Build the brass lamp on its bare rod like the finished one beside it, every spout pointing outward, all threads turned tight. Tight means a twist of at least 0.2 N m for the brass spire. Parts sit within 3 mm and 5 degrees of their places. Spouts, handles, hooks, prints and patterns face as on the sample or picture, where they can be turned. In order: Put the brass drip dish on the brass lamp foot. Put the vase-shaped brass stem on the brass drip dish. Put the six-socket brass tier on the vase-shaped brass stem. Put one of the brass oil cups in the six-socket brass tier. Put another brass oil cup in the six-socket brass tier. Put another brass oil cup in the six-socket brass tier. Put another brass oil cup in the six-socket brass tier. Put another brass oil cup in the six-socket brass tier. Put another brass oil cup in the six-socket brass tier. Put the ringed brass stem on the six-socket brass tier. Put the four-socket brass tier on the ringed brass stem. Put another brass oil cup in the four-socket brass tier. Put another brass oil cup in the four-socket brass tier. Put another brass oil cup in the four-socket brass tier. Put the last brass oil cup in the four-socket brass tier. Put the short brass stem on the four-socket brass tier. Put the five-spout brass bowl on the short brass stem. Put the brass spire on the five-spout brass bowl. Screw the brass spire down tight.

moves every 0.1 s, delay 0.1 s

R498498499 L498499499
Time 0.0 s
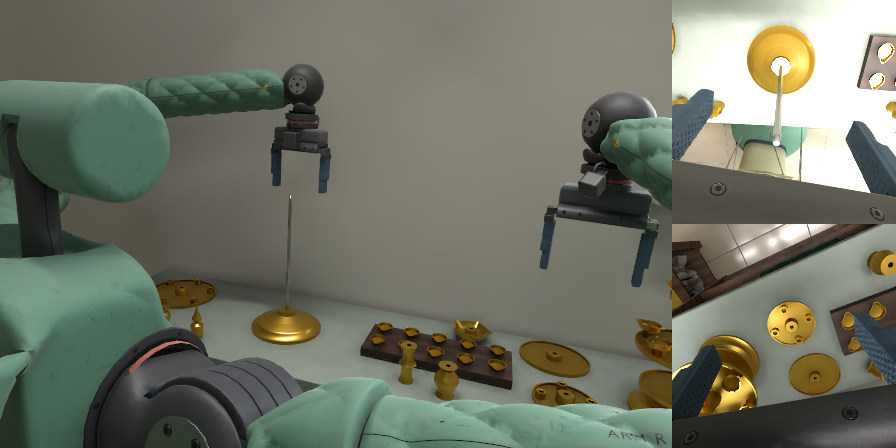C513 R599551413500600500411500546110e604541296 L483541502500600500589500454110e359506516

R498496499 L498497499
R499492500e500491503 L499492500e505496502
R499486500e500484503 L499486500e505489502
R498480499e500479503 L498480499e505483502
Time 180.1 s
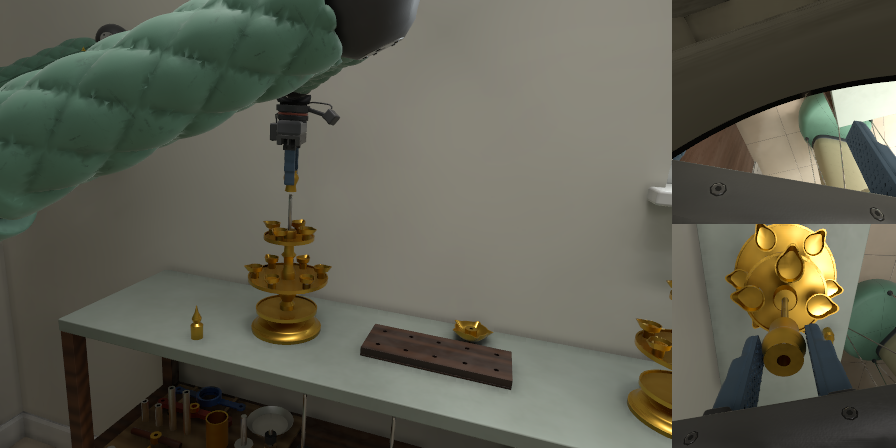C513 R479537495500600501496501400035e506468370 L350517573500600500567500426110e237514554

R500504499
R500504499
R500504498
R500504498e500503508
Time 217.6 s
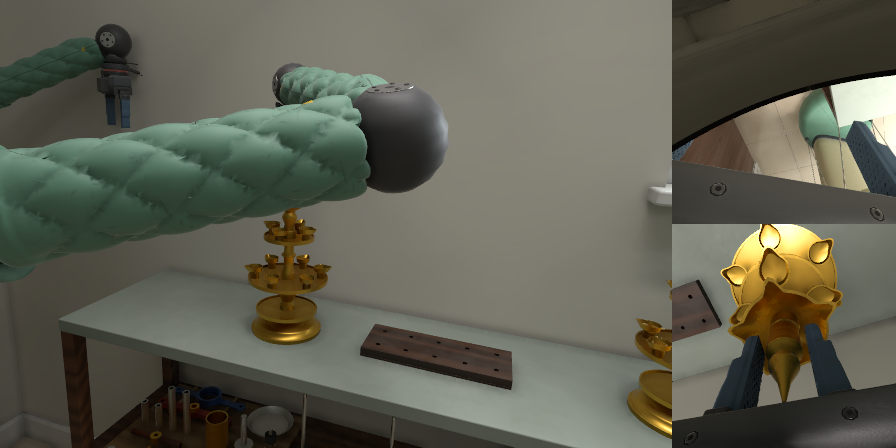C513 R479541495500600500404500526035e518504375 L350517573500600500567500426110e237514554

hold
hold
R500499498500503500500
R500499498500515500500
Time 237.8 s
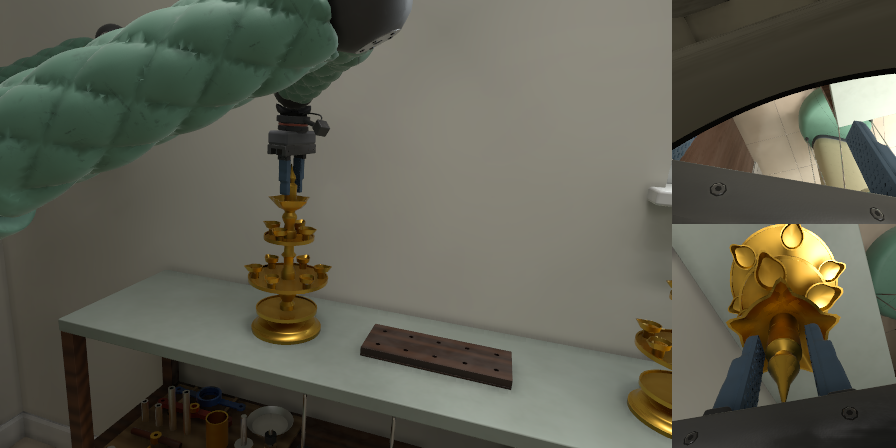C513 R479542495500600500469500405035e506469371 L350517573500600500567500426110e237514554

R499499499500447500500
R500499499500453500500e508519508
R500499498500463500465
R500499498500480500500
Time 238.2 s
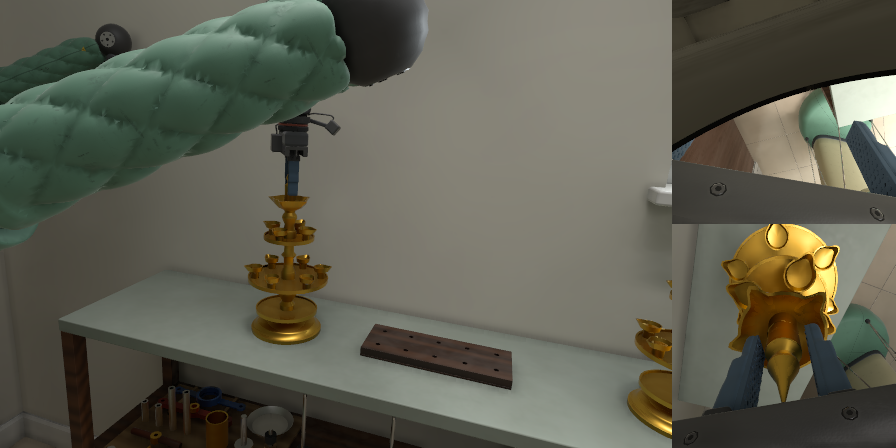C513 R479542495500600500536500407035e509476372 L350516573500600500567500426110e237514554

hold
hold
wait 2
R500498498500501500500
R500498498500506500500
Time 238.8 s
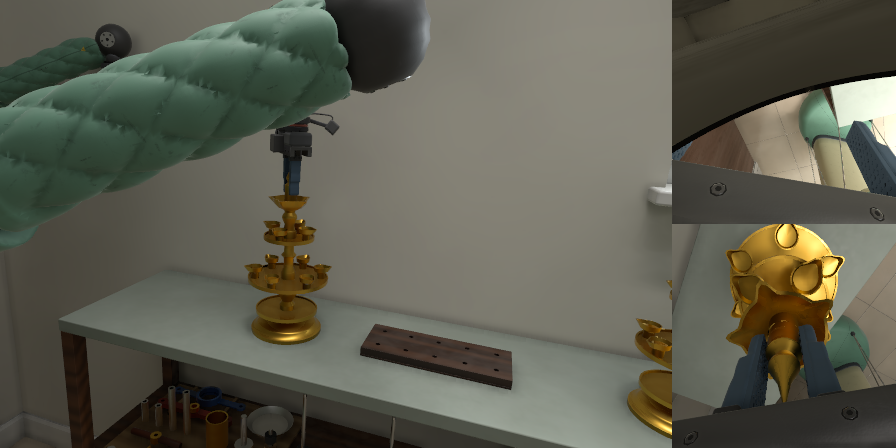C513 R479542495500600500542500409026e510476372 L350517573500600500567500426110e237514554

R500498498500511500500
R500499498500497500500
hold
hold
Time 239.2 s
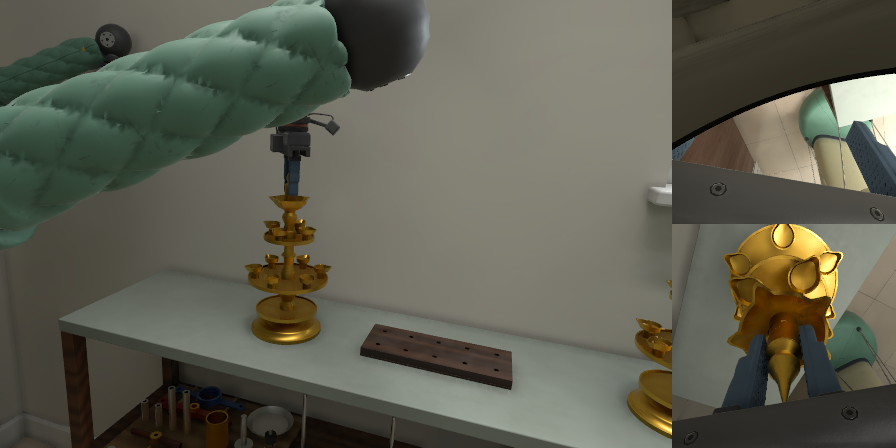C513 R479542495500600500541500409026e510477372 L350517573500600500567500426110e237514554

hold
hold
R500499498500504500500
R500499498501508500500
R500499498501512500500
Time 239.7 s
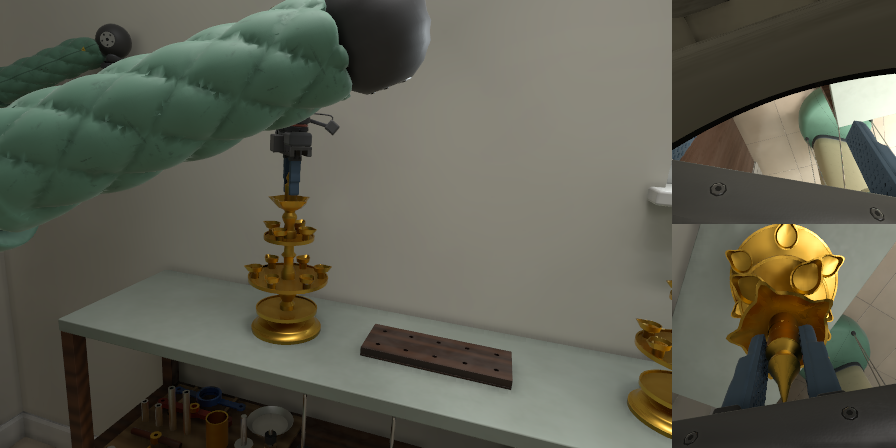C513 R479542495500600500539500408026e510476372 L350517573500600500567500426110e237514554

R500499498500514500500
R500499498500512500500
R500499499500510500500
R500499499500507500500
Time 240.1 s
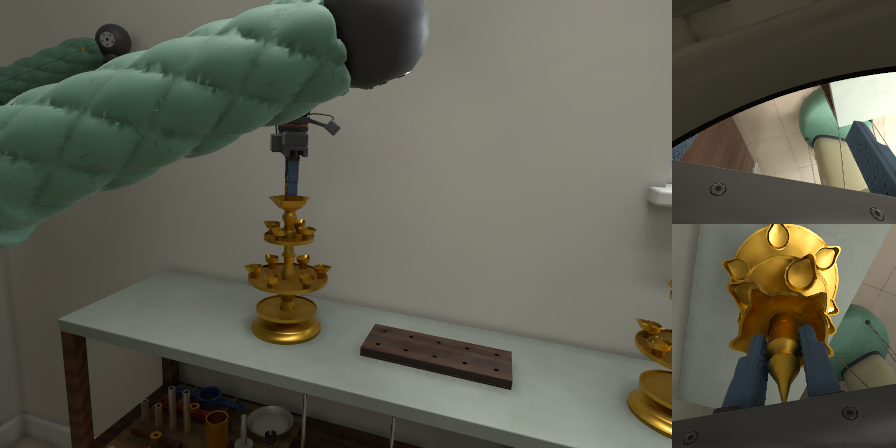C513 R479542495500600500523500403026e509475372 L350517573500600500567500426110e237514554

hold
hold
R500499498500504500500
R500499498500508500500
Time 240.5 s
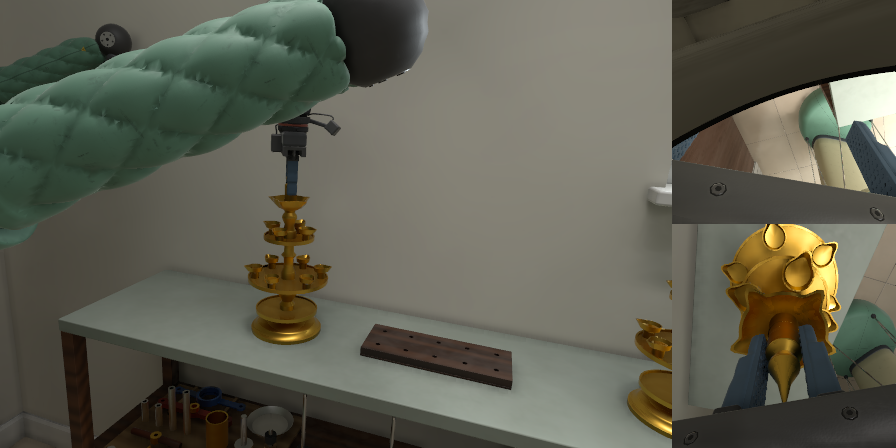C513 R479542495500600500518500402026e509475372 L350517573500600500567500426110e237514554

R500499498500511500500e497496506
R500499498500512500500
R500498498500512500500
R500498498500511500500
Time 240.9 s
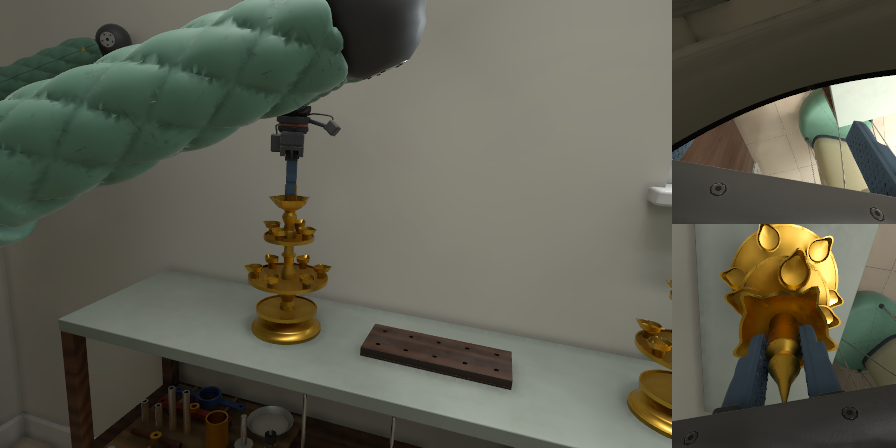C513 R479542495500600500503500400026e508473372 L350517573500600500567500426110e237514554

hold
hold
hold
R500499498500500500519
hold
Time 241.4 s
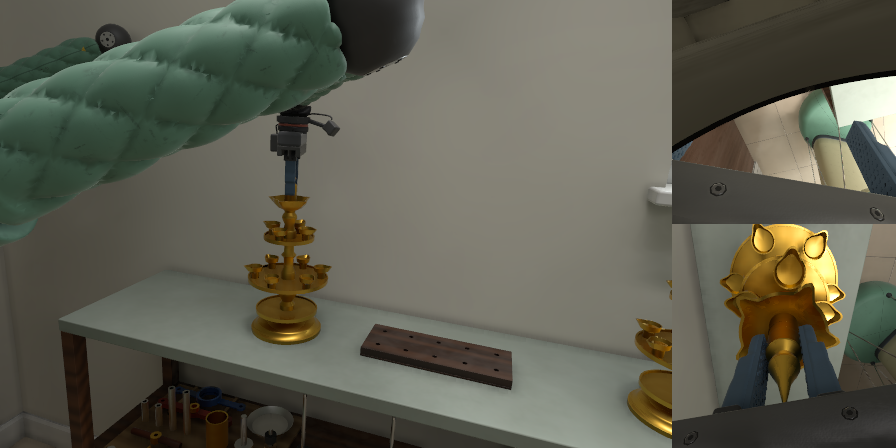C513 R479542495500600500497500400026e508472372 L350517573500600500567500426110e237514554

hold
R500497498500500500520
R500490499
R500481499
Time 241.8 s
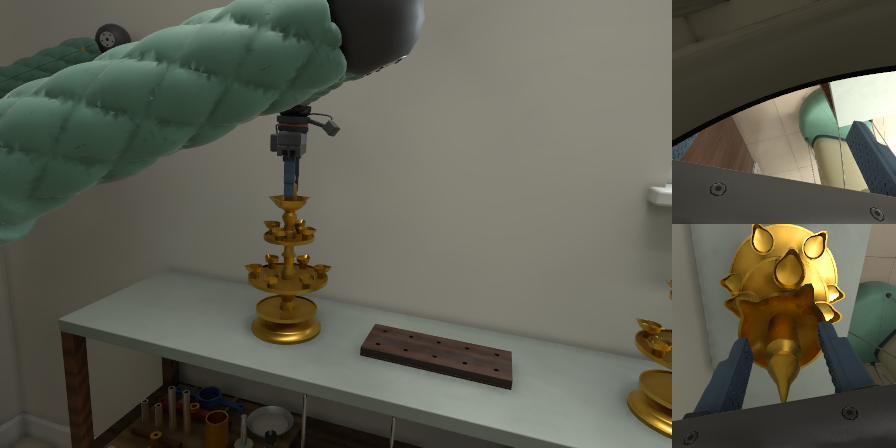C513 R479542495500600499497499400059e507472372 L350517573500600500567500426110e237514554

R499470498
R499461498500500500540
R499456498500500500540
R500456498500500500530e491485504
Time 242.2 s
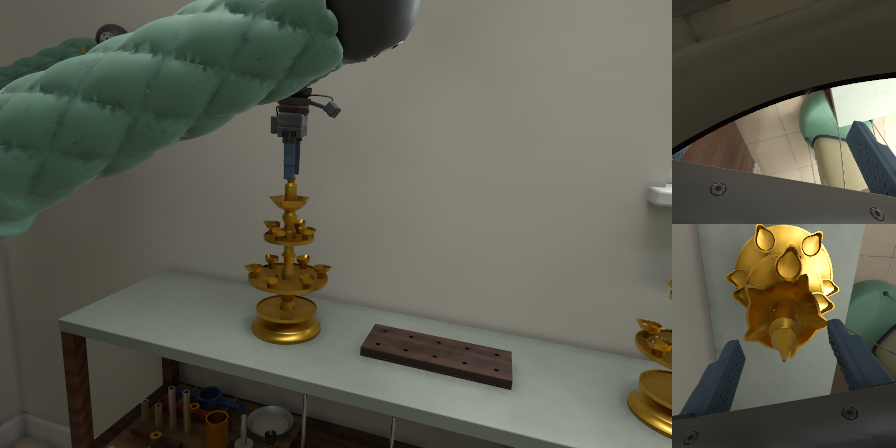C513 R479529495500600499497499400090e505467370 L350516573500600500567500426110e237514554

R500455498e490484504
R500456498e490486505
R500460498
R500466498
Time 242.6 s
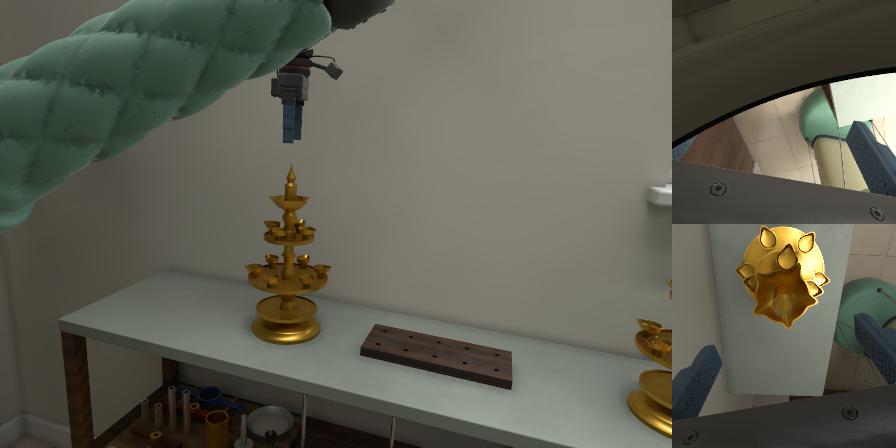C513 R479510495500600499497499400109e501460369 L350517573500600500567500426110e237514554

R500475499
R500484499
R500492498
hold
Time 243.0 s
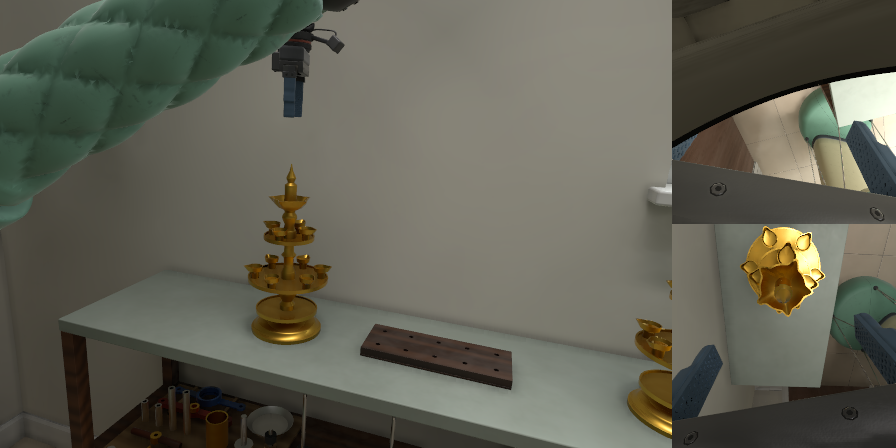C513 R479501495500600499497499400109e499457370 L350517573500600500567500426110e237514554

hold
hold
hold
hold
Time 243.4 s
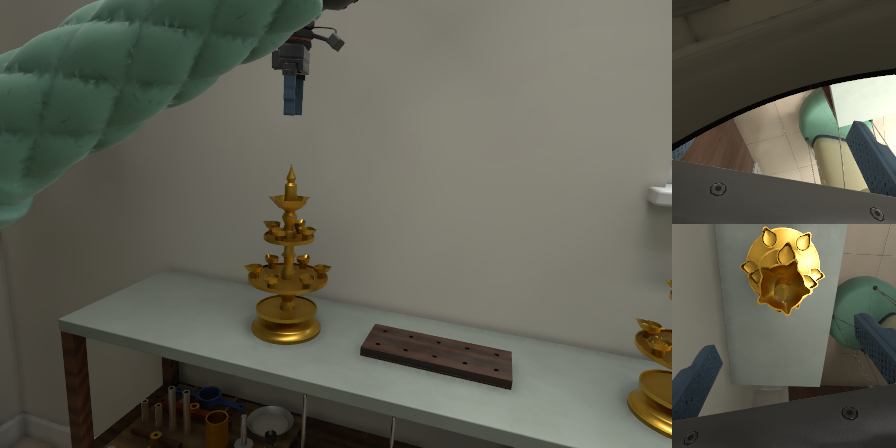C513 R479501495500600499497499400109e499457370 L350517573500600500567500426110e237514554

hold
hold
hold
hold
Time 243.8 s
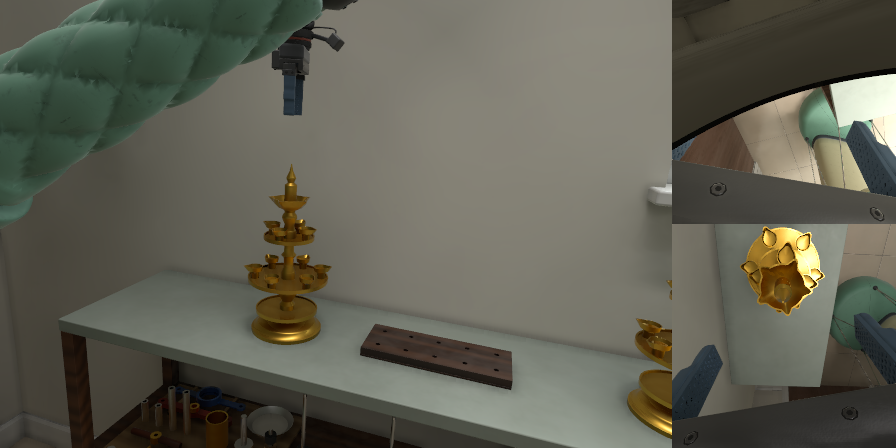C513 R479501495500600499497499400109e499457370 L350517573500600500567500426110e237514554

done
